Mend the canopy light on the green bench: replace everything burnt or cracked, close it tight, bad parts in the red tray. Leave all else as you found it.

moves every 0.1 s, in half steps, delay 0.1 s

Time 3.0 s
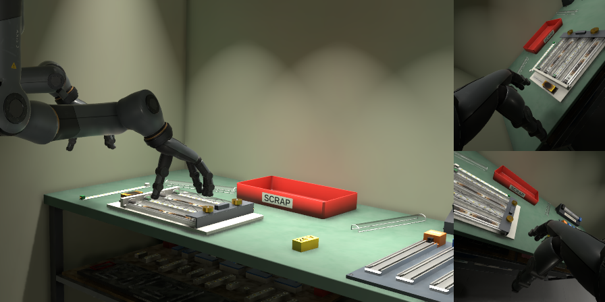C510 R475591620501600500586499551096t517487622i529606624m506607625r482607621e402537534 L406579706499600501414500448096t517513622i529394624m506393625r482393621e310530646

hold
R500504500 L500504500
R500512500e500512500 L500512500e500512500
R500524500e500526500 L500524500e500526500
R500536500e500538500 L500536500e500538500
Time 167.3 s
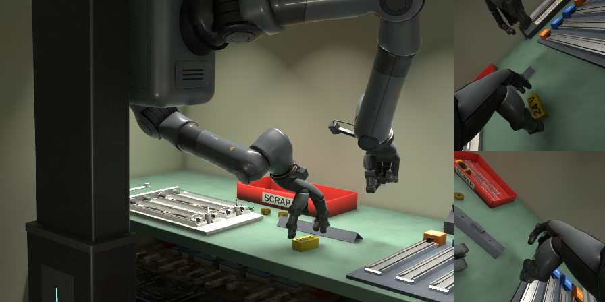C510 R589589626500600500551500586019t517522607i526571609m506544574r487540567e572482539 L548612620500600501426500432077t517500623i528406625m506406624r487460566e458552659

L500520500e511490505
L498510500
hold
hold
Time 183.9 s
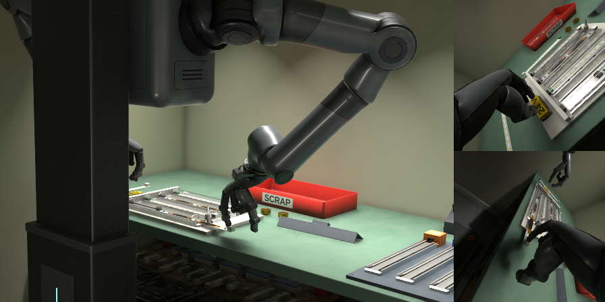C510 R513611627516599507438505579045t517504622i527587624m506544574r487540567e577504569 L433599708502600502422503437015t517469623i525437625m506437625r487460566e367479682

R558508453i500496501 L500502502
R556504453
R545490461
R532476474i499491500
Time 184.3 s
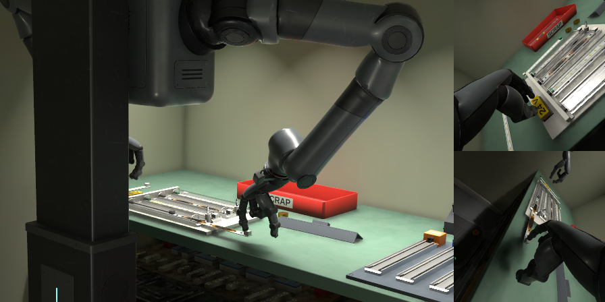C510 R524610618516599506438505578047t517504622i528591624m506544574r487540567e577500553 L433599708502600502422503437016t517469624i525436625m506437624r487460567e367478682

R513468490i500498500
R502470502i501504499
R498482504 L498502504
R498494502i501504499
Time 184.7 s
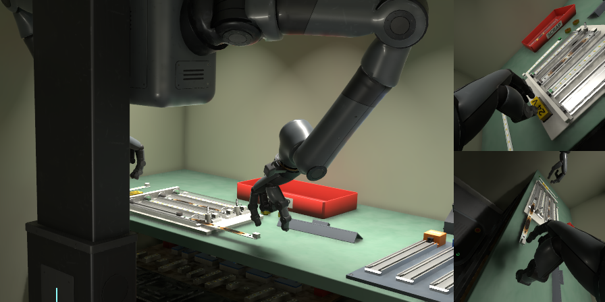C510 R528605614516598506439506579044t517504622i527585624m506544574r487540567e576493547 L434599708502600502422503437016t517469624i525436625m506437624r487460567e367478682

Ri500502500
hold
hold
hold
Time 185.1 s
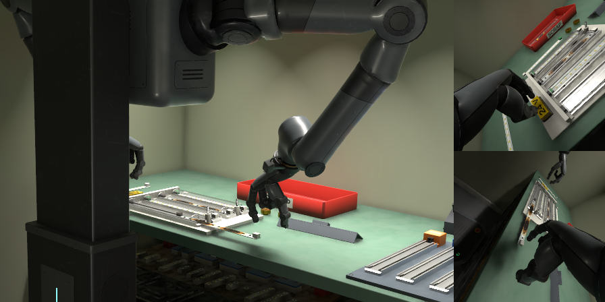C510 R528604614517598505439506579046t517504622i527589624m506544574r487540567e576492548 L433599708502600502422503437016t517469624i525436625m506437624r487460567e367478682

hold
L498502502
hold
hold
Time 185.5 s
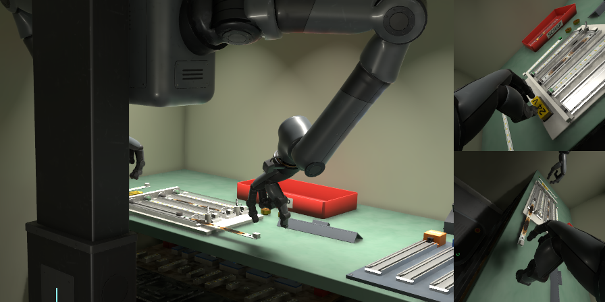C510 R528604615517598505439506579046t517504622i527589624m506544574r487540567e576492548 L433599708502600502422503437016t517469624i525436625m506437624r487460567e367478682

hold
hold
R500502500 L500502500
Re501498506 Le501500504
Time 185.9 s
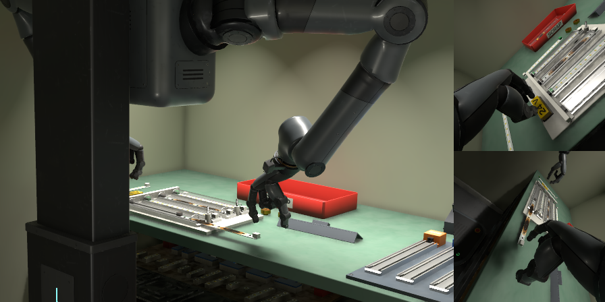C510 R528604614517598505439506579046t517504622i527589624m506544574r487540567e576492548 L433599708502600502422503437016t517469624i525436625m506437624r487460567e367478682

Re503496508 Le503498508
R500500500e501496506 Le502496512
Re499498504 Le503498510
Re500498502 L498500500e503498508
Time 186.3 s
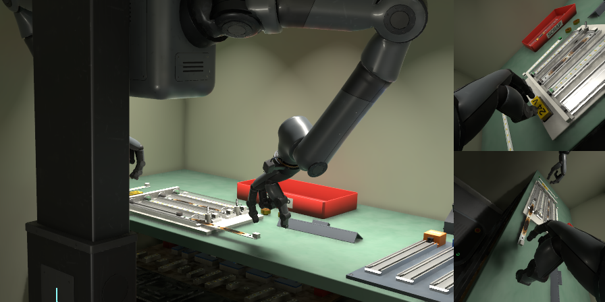C510 R528604614517598505439506579046t517504622i527589624m506544574r487540567e576491549 L433599708502600502422503437016t517469624i525436625m506437624r487460567e367478683

R498500498
R500498500
hold
hold
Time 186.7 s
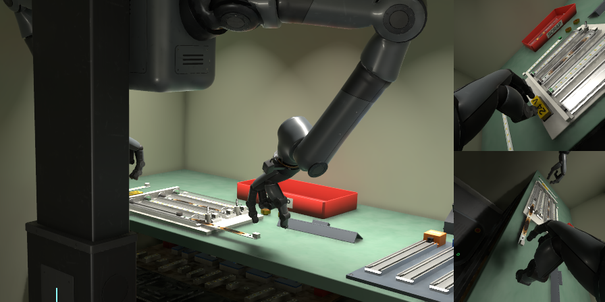C510 R528604614517598505439506579046t517504622i527589624m506544574r487540567e576491549 L433599708502600502422503437016t517469624i525436625m506437624r487460567e368477685

hold
Lt500501500
Lt500507501i501492502m500505496
Lt499521502i502477503m500516483
Lt500533501i503468501m500520464
Lt500535498i503468497m500512460
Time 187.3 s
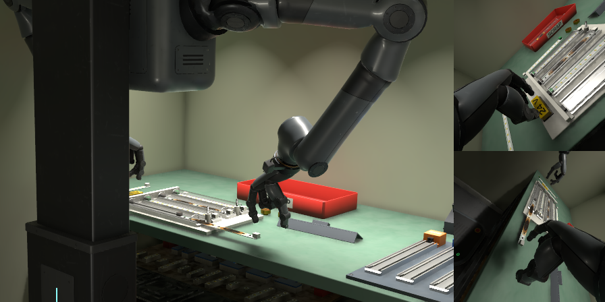C510 R528604614517598505439506579046t517504622i527589624m506544574r487540567e576491549 L433599708502600502422503437031t517482625i526421628m506448613r487460567e368477685

Lt500525496i502480496m500503470
Li501490497
Lm500500495
Lm500500498
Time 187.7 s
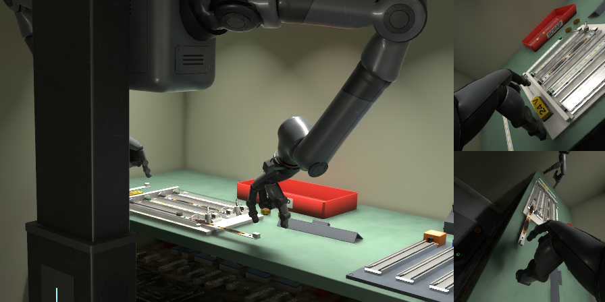C510 R528604614517598505439506579046t517504622i527589624m506544574r487540567e576491549 L433599708502600502422503437069t516512622i529397624m506456576r487460567e368477685

R500496500 L502500496t501497501i500503501
R502484500 L509500489500498500500t500491502i499509501
R512472502500506502500 L521498478500496500500t500489501i499511500
R539466507502522502500 L539498463500494500500t500489501i499510499
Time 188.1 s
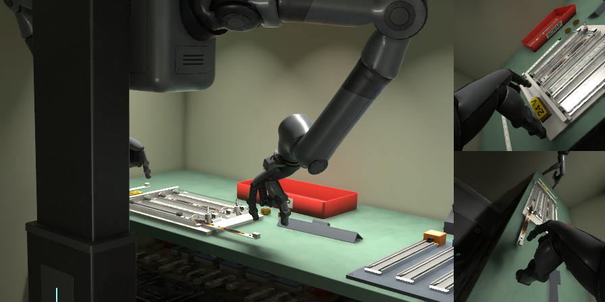C510 R528602615516598505439506579046t517504622i527589624m506544574r487540567e576490549 L435599707502600502423503436061t517507623i528404626m506456575r487460567e368478685

R569466511501538506500 L556498443500492500500t500490497i499508494
R599474515503554508500 L568498426500488500500t500489490i499511486
R619482519503566508500 L575498417500486502500t500488485i499511485
R628484521503570510500 L582498414500486502500t500489487i499510490
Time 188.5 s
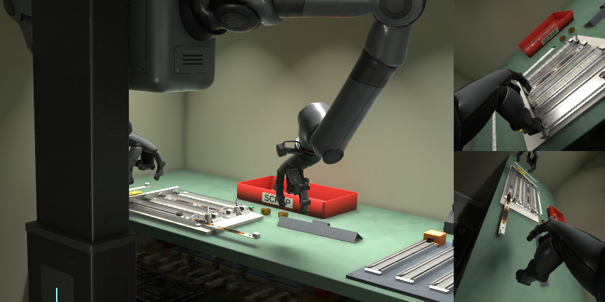C510 R545595617513599502467503594046t517504622i527589624m506544574r487540567e573484539 L447599694502600502428502431038t517492618i527419616m506456575r487460567e369484687

R628482522503570510500 L581498416500488502500t500490492i499510496e541590525
R626482520503570508500 L579498415500488500500t500490497i499508499e552598523
R622484522503568508500 L581498416500486500500t501495498i500505498m500500499e563610514
R609486518503562506500 L580498413500486502500t500501500i500501500m500501500e572618503
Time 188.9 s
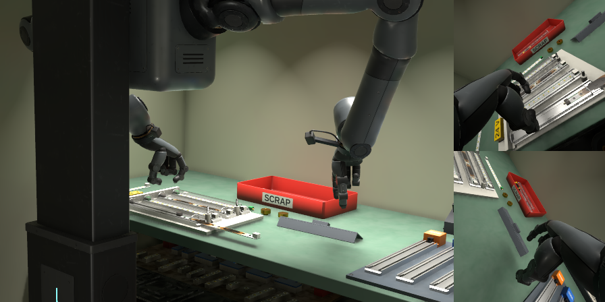C510 R572591621505600499519500598046t517504622i527589624m506544574r487540567e571482535 L464598675501600501435501424020t517479608i526430609m506456575r487460567e377503692

R589488513501552504500 L582496414500486502500t500499500i500501500m500501500e582618490
R561492510501536504500 L582496414500486500500m500500501e590616477
R535496507502520502500 L582496414500486500500t500497500e598608462
R514498502500508500500 L581496416500486500500t501492498i499509497m500500498r500500498e601596450
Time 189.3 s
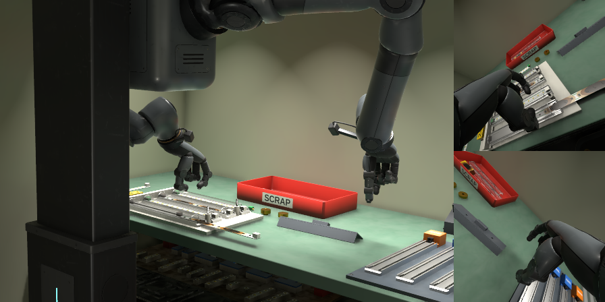C510 R589589624500600500550500587046t517504622i527589624m506544574r487540567e572481537 L482598657500600500444501417018t517478608i526431609m506457575r487460567e394528690

R504498501 L574504423500488500500t500499500i500501500m500500499r500499500e594578445
L554524440500492500500i500498501r500500501e569556452
L533538464500494500500m500500501r500500501e541534465
L514536486
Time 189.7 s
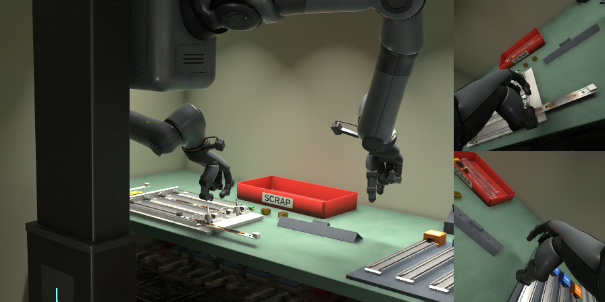C510 R590589624500600500552500585046t517504622i527589624m506544574r487540567e573481538 L496601643500600501451500413015t517476607i526433609m506456574r487460567e413545679

L502526496
L498514500
hold
L500500500
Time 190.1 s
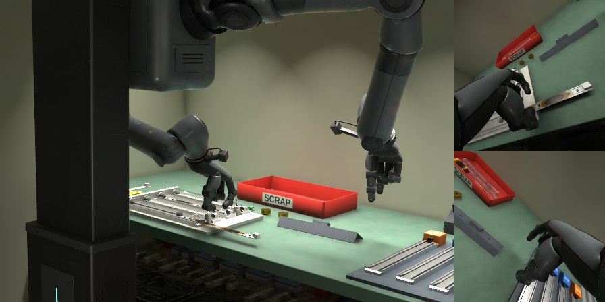C510 R590589624500600500552500586046t517504622i527589624m506544574r487540567e573481538 L497606641500600501452501413016t517476607i526431609m506456575r487460567e415547676

hold
hold
hold
L498508502
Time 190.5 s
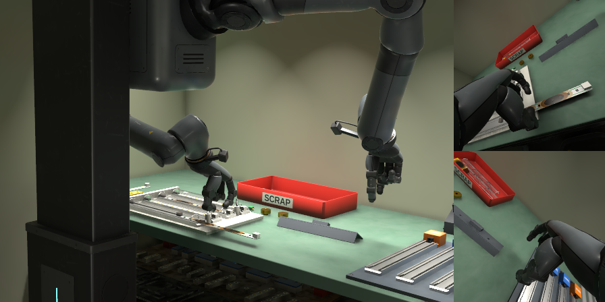C510 R590589624500600500552500586046t517504622i527589624m506544574r487540567e573481538 L497606641500600501451500413016t517476607i526431609m506456575r487460567e415547676

L498518504
L495530505
L495536505498500500500
L498534504
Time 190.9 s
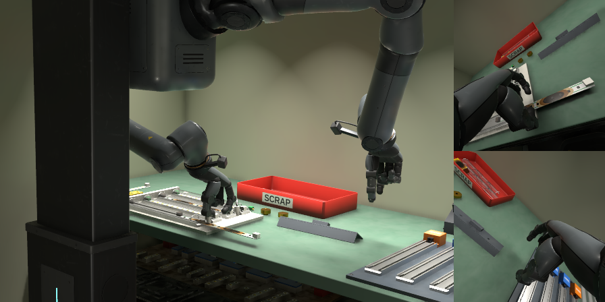C510 R590589624500600500552500586046t517504622i527589624m506544574r487540567e573481538 L496611642500600500451500413016t517476607i526431609m506456575r487460567e415547676

L498528502e504500501
L498522500
L500516500
L500510498
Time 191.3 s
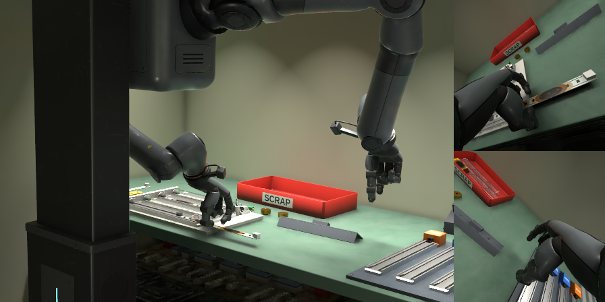C510 R590589624500600500552500586046t517504622i527589624m506544574r487540567e573481538 L496616643500600500451500413016t517476607i526431609m506456575r487460567e415548676

hold
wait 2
Lt500495500i500505500
hold
Li499505500
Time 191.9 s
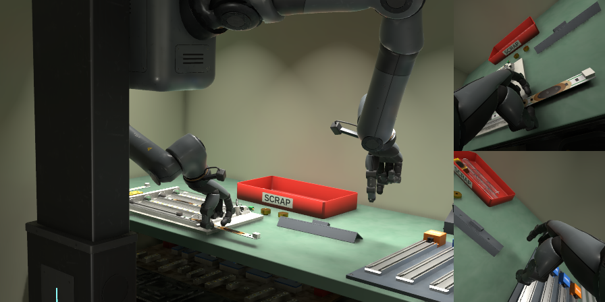C510 R590589624500600500552500586046t517504622i527589624m506544574r487540567e573481538 L496617643500600500451500413015t517476608i526432609m506456575r487460567e415548675

Li499505500
Lt500499500i500505500
Lt500498500i500505500
Lt500497500i500501499
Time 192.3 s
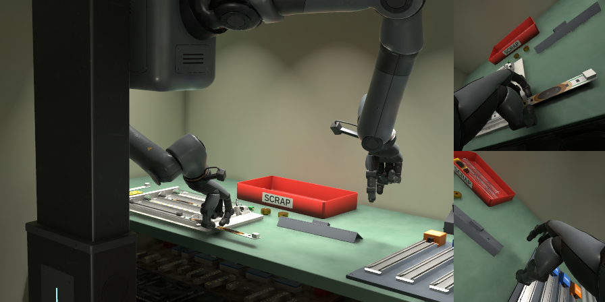C510 R590589624500600500552500586046t517504622i527589624m506544574r487540567e573481538 L496617643500600500451500413007t517471608i525439609m506456575r487460567e415548675

Lt500497500i500500499
Lt500497500
Lt500496500
Lt500496500
Lt500499500
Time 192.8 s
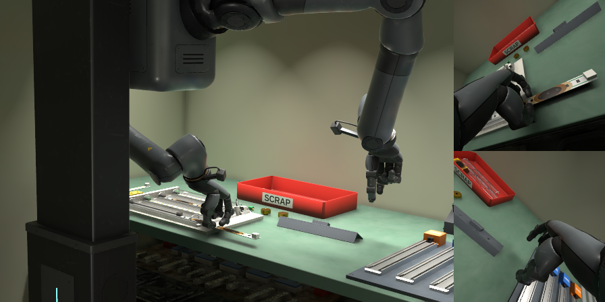C510 R590589624500600500552500586046t517504622i527589624m506544574r487540567e573481538 L496617643500600500451500413003t517467608i525438609m506456575r487460567e415548675

Lt500500499i500503499m500500499
Lt501498498i500505498m500500497r500500497
hold
Lt501497498m500500497r500500497
Lm500500497r500500497
Lm500500497r500500497
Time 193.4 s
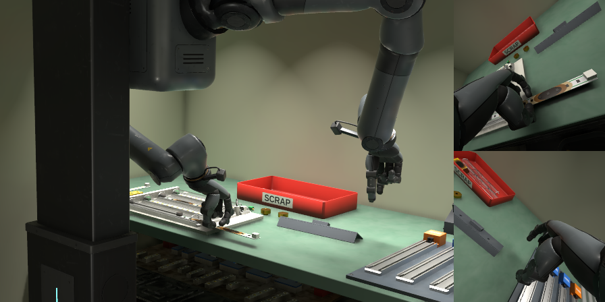C510 R590589624500600500552500586046t517504622i527589624m506544574r487540567e573481538 L496617643500600500451500413003t517467608i525439609m506456571r487460563e415548675

Lm500500497r500500497
Lm500500497r500500497
hold
Lm500500497r500499498
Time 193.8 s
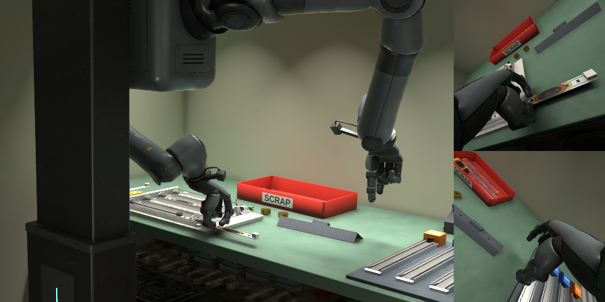C510 R590589624500600500552500586046t517504622i527589624m506544574r487540567e573481538 L496617643500600500451500413003t517467607i525439609m506456568r487460560e415548675

hold
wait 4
L507498493
L516496486
L527498477
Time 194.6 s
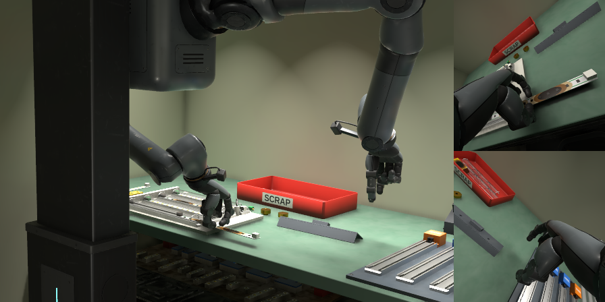C510 R590589624500600500552500586046t517504622i527589624m506544574r487540567e573481538 L496617642500600500451500413003t517467607i525439609m506456565r487459558e415548675

L536498468
L543498463e544516471
L543498463e546514472
L543500463e544512469
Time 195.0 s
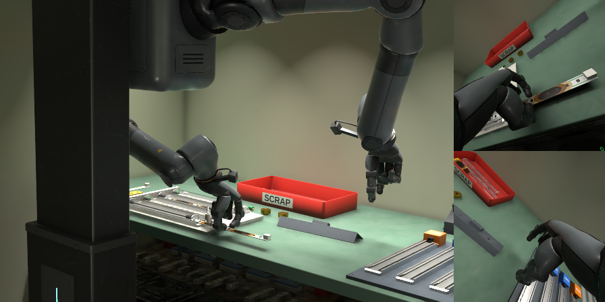C510 R590589624500600500552500586046t517504622i527589624m506544574r487540567e573481538 L503617636500600500451500413003t517468607i525439609m506456565r487459558e422551670

L539500465e540510469
L530498474
L520498482
hold
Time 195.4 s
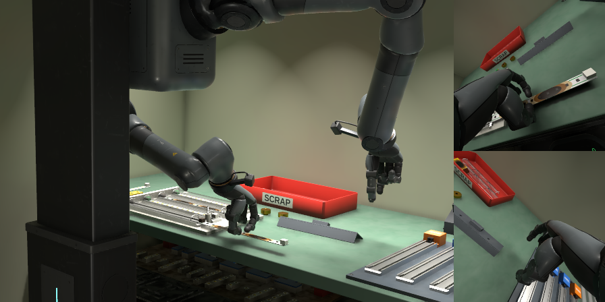C510 R590589624500600500552500586046t517504622i527589624m506544574r487540567e573481538 L512617629500600500451500413003t517468607i525439609m506456565r487459558e431554664

L502500498
hold
hold
L502488498
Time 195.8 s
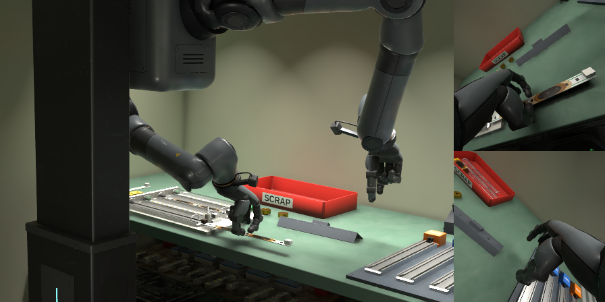C510 R590589624500600500552500586046t517504622i527589624m506544574r487540567e573481538 L513617628500600500451500413003t518468607i525439609m506456565r487459558e432554663

L504474497
L505456495
L506442501
L511444522e507490521
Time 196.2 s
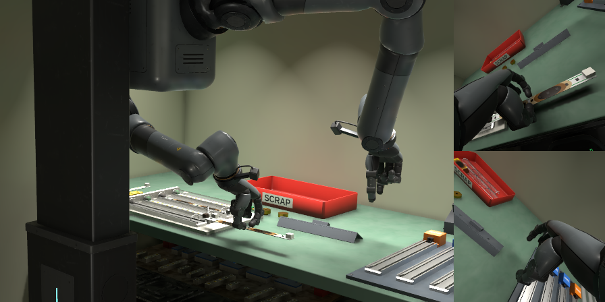C510 R590589624500600500552500586046t517504622i527589624m506544574r487540567e573481538 L514612627500600499451500413003t518468607i525439609m506456565r487459558e432554663

L518454549502502500500e506482535
L528474580e498478544
L535492601e496474548
L540500612e496472550
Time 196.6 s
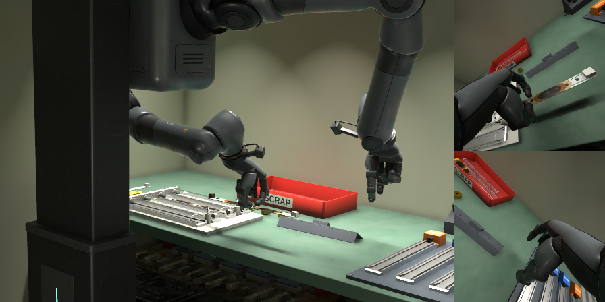C510 R590589624500600500552500586046t517504622i527589624m506544574r487540567e573481538 L518602637500600500451500413003t518468607i525439609m506456565r487459558e433551669

L542502614e496470546
L542502614498502500500e499470542
L540500614e503468539
L540500614e506470535
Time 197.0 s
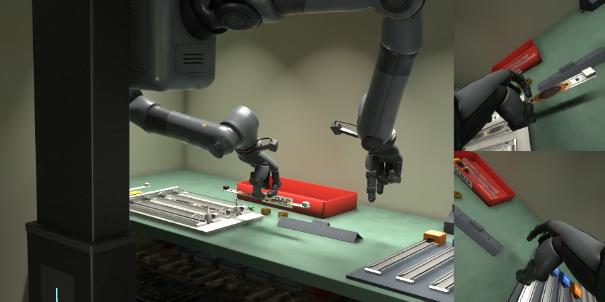C510 R590589624500600500552500586046t517504622i527589624m506544574r487540567e573481538 L526602661500600499450499413003t518468607i525439609m506456565r487459558e432544679

L540500614e512472530
L540500612e515472526
L540500614502502498500e519472523
L540500612e526472517
